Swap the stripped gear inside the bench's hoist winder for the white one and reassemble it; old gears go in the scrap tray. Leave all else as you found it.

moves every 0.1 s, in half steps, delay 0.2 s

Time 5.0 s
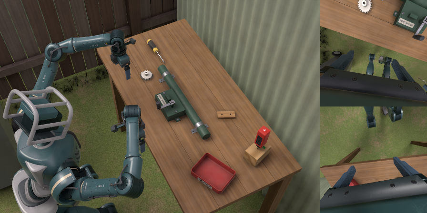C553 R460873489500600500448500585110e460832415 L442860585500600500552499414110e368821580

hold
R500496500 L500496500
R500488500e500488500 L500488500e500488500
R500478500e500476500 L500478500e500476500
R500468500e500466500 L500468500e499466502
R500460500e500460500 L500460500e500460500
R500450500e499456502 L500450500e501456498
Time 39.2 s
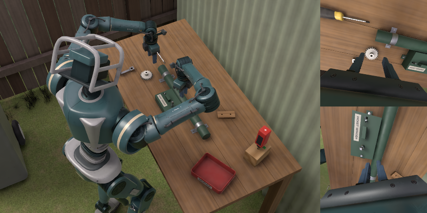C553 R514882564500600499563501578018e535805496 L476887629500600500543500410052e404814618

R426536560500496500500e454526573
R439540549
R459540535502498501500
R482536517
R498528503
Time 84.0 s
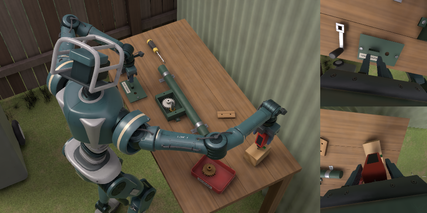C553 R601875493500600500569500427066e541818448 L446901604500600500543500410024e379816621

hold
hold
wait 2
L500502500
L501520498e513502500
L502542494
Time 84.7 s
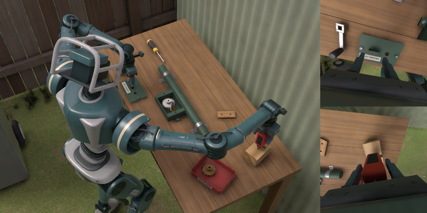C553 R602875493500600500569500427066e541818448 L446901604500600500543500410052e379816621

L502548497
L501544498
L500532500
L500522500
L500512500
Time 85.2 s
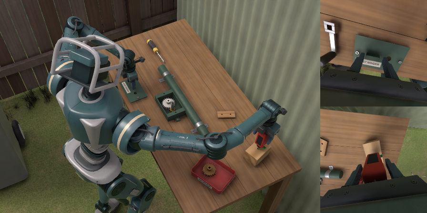C553 R602875493500600500569500427066e541818448 L447911604500600500543500410052e383820621

hold
hold
L500500500500500500460
L500500500500502500460
L500500500500502500460
L501500498500500500460
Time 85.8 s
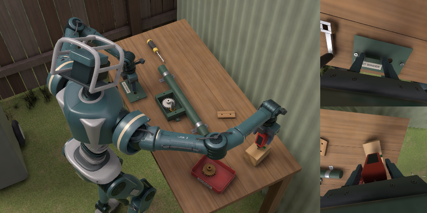C553 R602875493500600500569500427066e541818448 L447913604500600500543500410047e384821621

L501498498500500500490
L500490500500500500490
L500480500500500500490
L500468500
L501458498
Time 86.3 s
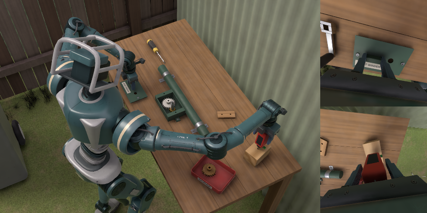C553 R602876493500600500569500427066e541818448 L447912604500600500543500410039e384821621

L520448487
L543442472
L565440459e566468492
L577444453e580468487
L584452450
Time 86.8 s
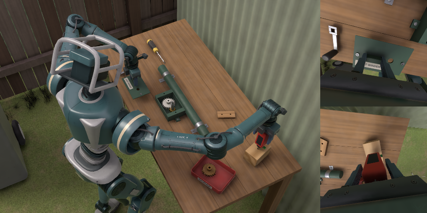C553 R601875493500600500569500427066e541818448 L453899600500600500543500410039e385816621

L584460448
L587466447
L591474445
L590484442
L589492444e589500451
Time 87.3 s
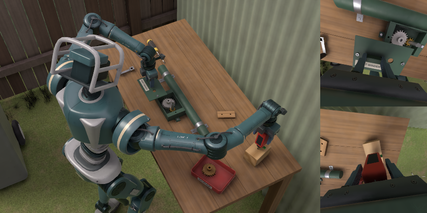C553 R601875493500600500569500427066e541818448 L476888586500600500543500410039e408810615

L577504453
L559512464
L533520479
L511520496
L500514503
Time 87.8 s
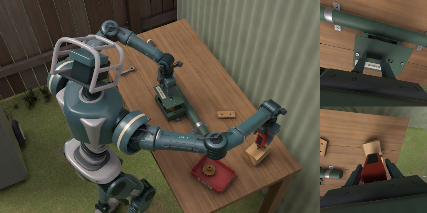C553 R602876493500600500569500427066e541818448 L496889573500600500543500410039e430812603

hold
L500500500
hold
hold
L499502502
L498506503
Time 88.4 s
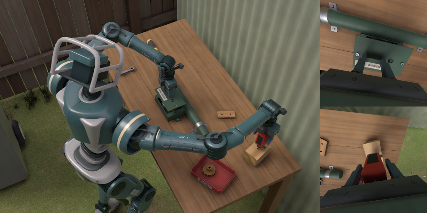C553 R602875493500600500569500427066e541818448 L497891573500600500543500410039e432814603

L498510503
L500510500
L500510500
L500510500
L500510500
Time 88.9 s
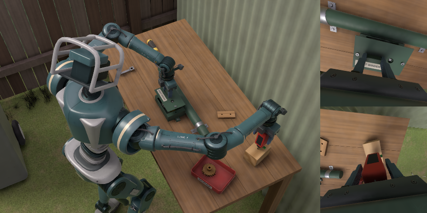C553 R602875493500600500569500427066e541818448 L497894573500600500543500410039e432815603

L500508500
L498508499
L498510499
L500510500
L502508501
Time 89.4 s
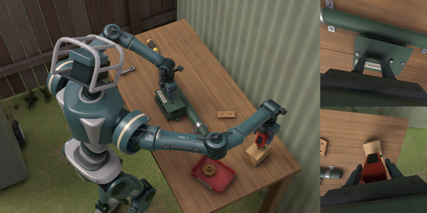C553 R602875493500600500569500427066e541818448 L497897573500600500543500410039e432817603

L501508498
L501510498
L500510500
L500510500
L500506500
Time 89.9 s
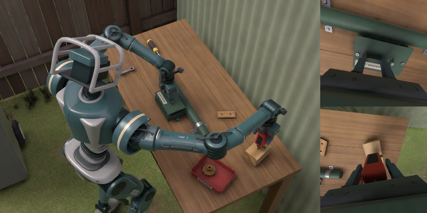C553 R602875493500600500569500427066e541818448 L497899573500600500543500410039e432818603

hold
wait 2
L500500500
L500510500
L500518500
L500514500
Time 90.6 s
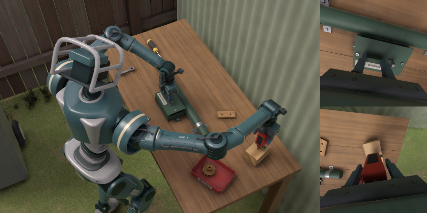C553 R602875493500600500569500427066e541818448 L497901573500600500543500410039e433819602

hold
hold
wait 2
L500498500501502498500
L500502500
L500506500
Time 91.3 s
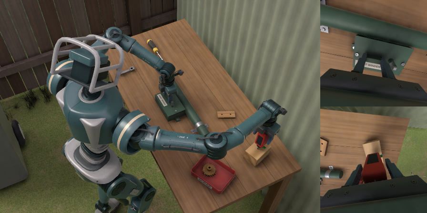C553 R602875493500600500569500427066e541818448 L497904573500600500543500410039e433821602

L500506500
hold
hold
R500500500500502500460 L500502500500500500512
R500500500500502500460
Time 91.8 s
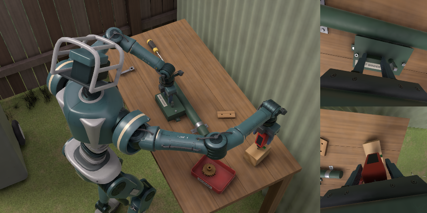C553 R602875493500600500569500427066e541818448 L497904573500600500542500409039e433821602

R500500500500500500460
R500500500500500500460
R500500500500500500460
R500500500500500500490
R500490500500500500490 L500494500
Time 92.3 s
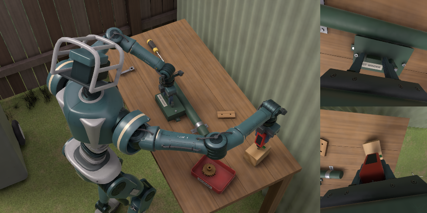C553 R602875493500600500568500427042e541818448 L497905573500600500542500409051e433822602

R500474500500500500490 L500482500
R500452500 L500468500
R499432502 L497456500
R499420502 L498452496500504493500
R499412502 L498456486501512478500
R482420511498502499500 L498460476505524464500
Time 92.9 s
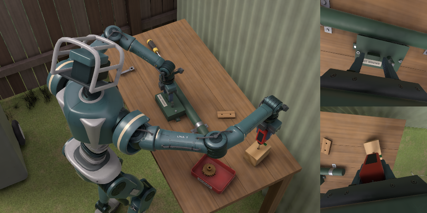C553 R602867493500600500568500427042e541815448 L497898573501600501542500409051e432818603

R449440532498508499500 L497460468505534449500
R423466547500518500500 L497460460505540439500
R409488555502524501500 L497460458505542436500
R406498560502528501500 L498462456505544436500
R406502560500530500500e496494492 L497466460505544436500
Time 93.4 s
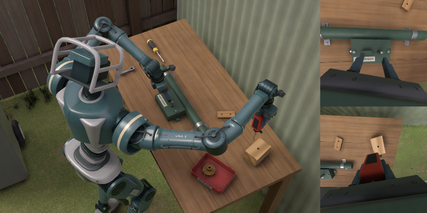C553 R592849499501600500563499422042e540810447 L496887567538593500517493402051e420811610

R405504561500530500500e499490504 L497470468503540442500
R406504560502530501500e502490514 L498474476503530455500
R406504560502530501500e503490520 L499484484503518472500
R407504558502530501500e504488528 L500494493502508487500
R406502560500530500500e504484535
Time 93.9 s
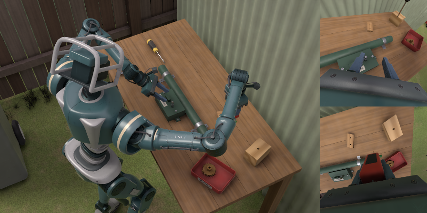C553 R567850515501600500540500408042e539809446 L495878557577562481478498403051e403822618

R403502560500530500500
R406502560502530501500
R407502558502530501500
R407502558500530500500
R406502560500530500500e493472570
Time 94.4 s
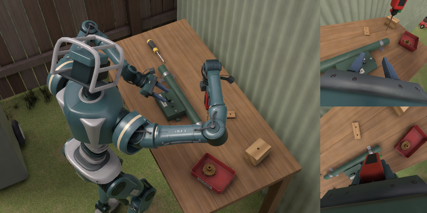C553 R541851531501600500513500401042e540805456 L495877556579557479474500403051e401825619

R406504560502530501500e490474574
R407506558502530501500e486476576
R417514551502526501500e484482572
R435524541500520500500
R458532526500514500500
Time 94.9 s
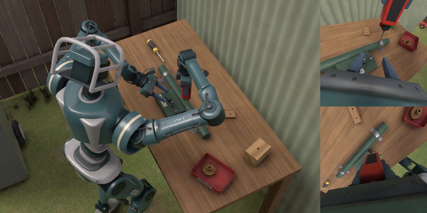C553 R516853547501600500485500401042e538799475 L495877556579557479474500403051e401825619

R483536512
R499526502
R501512498
R501500498
hold
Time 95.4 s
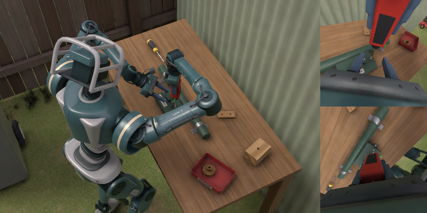C553 R506861553501600500475500403042e537799485 L495877556579557479474500403051e401825619

hold
hold
hold
R500496500
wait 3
L509500492499500502520
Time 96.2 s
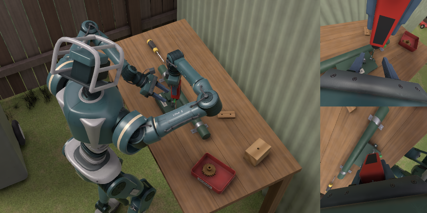C553 R506861553501600500475500403042e537799485 L495877556579557479474500403051e401825619

L518498483
L532498484
L541500485
L548500489
L549500491
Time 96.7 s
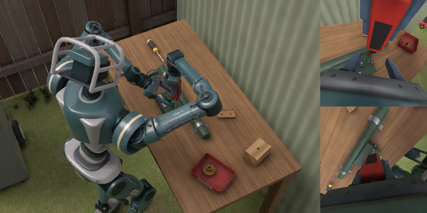C553 R506861553501600500475500403042e537799485 L501877553579558479474500403071e406825617

L532498504
L514498515
L505500521
L504500518
hold
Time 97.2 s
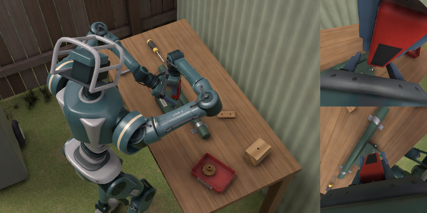C553 R506861553501600500475501403042e537799485 L509877554579558479474500403072e414823615

L498500506
L480502497
L459500495
L439500502
L430500510
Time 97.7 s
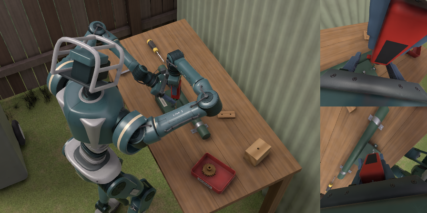C553 R506861553501600500475500403042e537799485 L507877555579558479474500403071e412823616

L453500510
hold
L501502498500500500500
L501500498
hold
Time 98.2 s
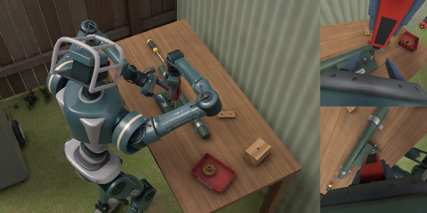C553 R506861553501600500475500403042e537799485 L496877557579558479474500403071e401825619

R500504500
R502510501
R502512501
R502512501
R500514500 L500500500
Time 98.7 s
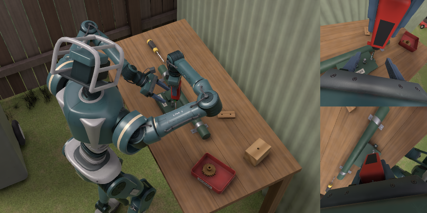C553 R506862553501600500475500403042e537800485 L496877557579558479475500403071e401825619

R498514499
R500512500
hold
hold
hold
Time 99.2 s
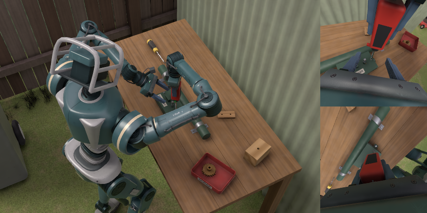C553 R506864553501600500475500403042e537801486 L495877557579558479475500403071e401825619

hold
hold
R500514500
R500516500
hold
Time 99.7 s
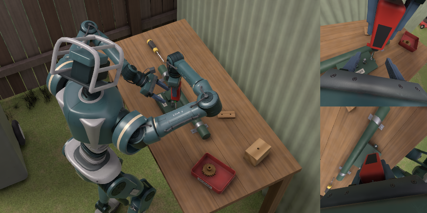C553 R506864553501600500475500403042e537801486 L495877557579558479475500403071e401825619

hold
R500516500
hold
R500516500
hold
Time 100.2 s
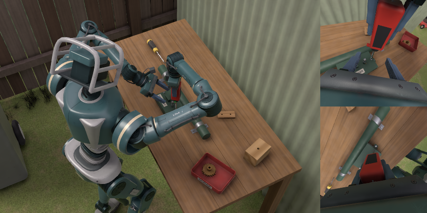C553 R506864553501600500475500403042e537801486 L495877556579558479475500403071e401825619

hold
R500516500
hold
R503516500
hold
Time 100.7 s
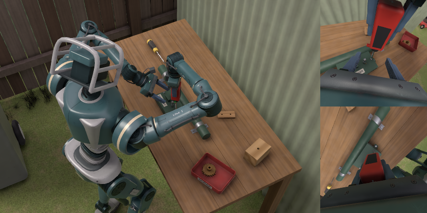C553 R506865553501600500475500403042e537801486 L495877556579558479475500403071e401825619

R500516500
R500516500
hold
hold
R500516500
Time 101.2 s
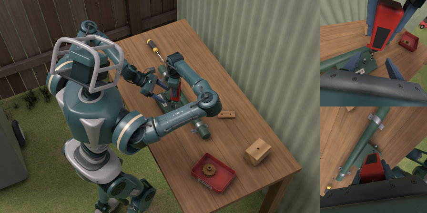C553 R506865553501600500475500403042e537801486 L495877557579558479475500403071e401825619

hold
hold
hold
hold
hold
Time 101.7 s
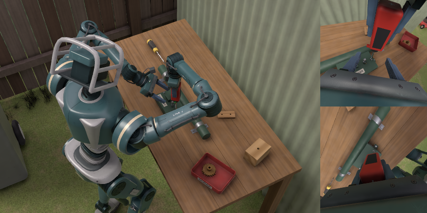C553 R506866553501600500475500403042e537802486 L495877557579558479475500403071e401825619

hold
hold
hold
hold
hold
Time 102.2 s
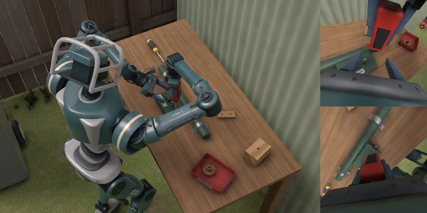C553 R506866553501600500477500403042e537802486 L495877557579558479475500403071e401825619

hold
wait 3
R503506500500500503500 L493502520e483490502
R503496500500496503500 L483502540e462480507
R500480500 L474500558
R501462506500498500500 L467498568e426484510
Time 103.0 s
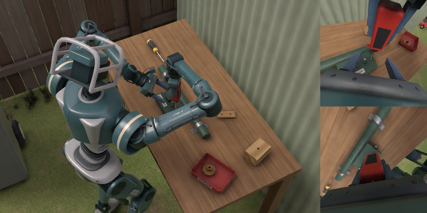C553 R506866553501600500477500403042e537802486 L495877558579558479475500403071e399824619

R509456532 L464498573e424484506
R515468561 L465502574
R497484585500502500500 L469502572
R472494599501504498500 L472502564
R448496596501504498500 L476500549
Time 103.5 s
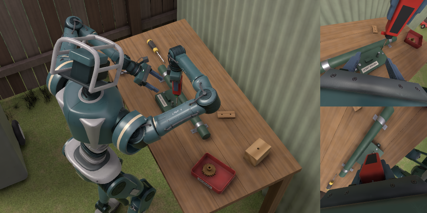C553 R508858560500600500479500402042e535799490 L486877576579557479475500403071e381818621

R438496586501504498500 L482500534
R439504562 L491500518
R448510533503502500500
R470512513
R490512503
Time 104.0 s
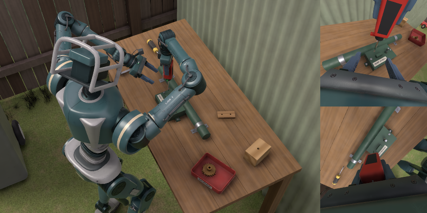C553 R496858583501600499476500403042e523800513 L481877588579557479475500403071e374810619

hold
hold
hold
R498506499
R497514498
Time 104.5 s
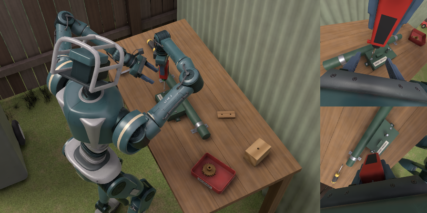C553 R492860584501600501475501403042e521801515 L481877588579557479475500403071e374810619

R497516498
R500512497
R498512499
R498514499
R500512500
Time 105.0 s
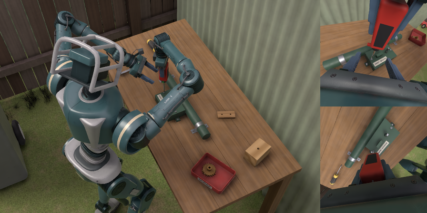C553 R491864584501600501475501403042e521802515 L481877588579557479475500403071e374810619

R500512500499500502500
hold
R500512500
hold
hold
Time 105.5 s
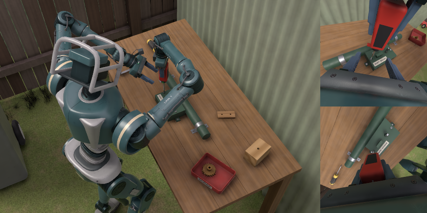C553 R491864584501600501475501403042e521803515 L481877588579557479475500403071e374810619

hold
R500514500
R500516500
hold
R500516500
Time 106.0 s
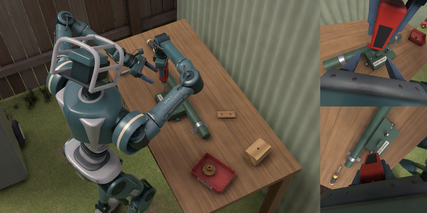C553 R491864584501600501475501403042e521803515 L481877588579557479475500403071e374810619

hold
R500516500
hold
R500516500
hold
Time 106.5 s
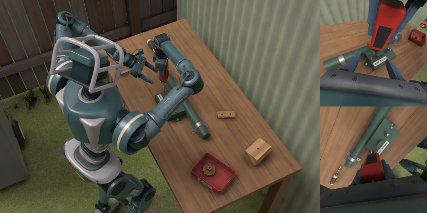C553 R491865584501600501475501403042e521803515 L481877588579557479475500403071e374810619

R500516500
hold
R500518500
hold
hold
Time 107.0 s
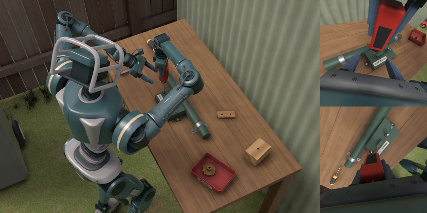C553 R491865584501600501475501403042e521803516 L481877588579557479475500403071e374810619

hold
hold
R500518500
hold
hold
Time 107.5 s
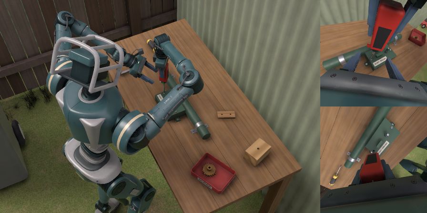C553 R491865584501600501475501403042e521803516 L481877588579557479475500403071e374810619

hold
hold
hold
hold
hold
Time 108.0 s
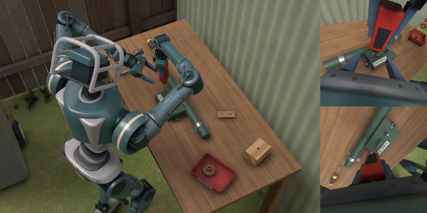C553 R491866584501600501475501403042e521803516 L481877588579557479475500403071e374810619

hold
hold
hold
hold
hold
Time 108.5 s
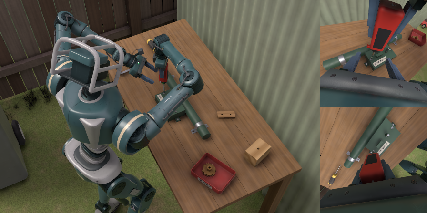C553 R491866584501600501477501403042e521803516 L481877588579557479475500403071e374810619

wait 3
R500506500499500502500
R500498500499496502500
R500484500
R498472499
R498468499500504500500
R498480499500508500500
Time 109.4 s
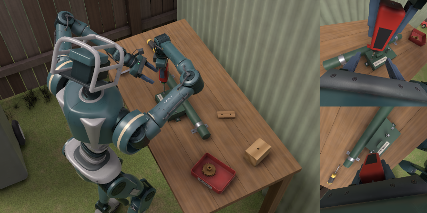C553 R491865584500600500478500402042e522803515 L481877588579557479475500403071e374810619

hold
hold
hold
hold
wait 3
R500500500
